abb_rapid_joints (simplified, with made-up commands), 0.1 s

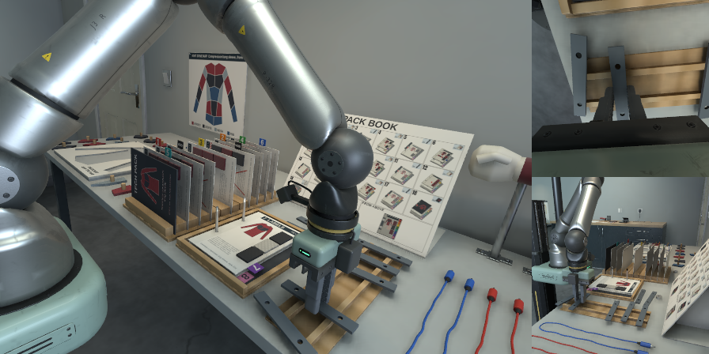R joints 6 37 -51 117 42 45 8, 348 -325 35, 0 -1 -100, 100 0 0, 19. Torso joints 503. Camera 12 -493 349, 71 62 -33, 68 -73 8
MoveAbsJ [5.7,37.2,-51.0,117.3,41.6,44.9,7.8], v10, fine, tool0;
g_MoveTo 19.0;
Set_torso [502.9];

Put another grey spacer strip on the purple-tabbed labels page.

MoveAbsJ [3.1,34.0,-51.5,118.6,38.4,45.3,5.7], v150, fine, tool0;
g_MoveTo 0.0;
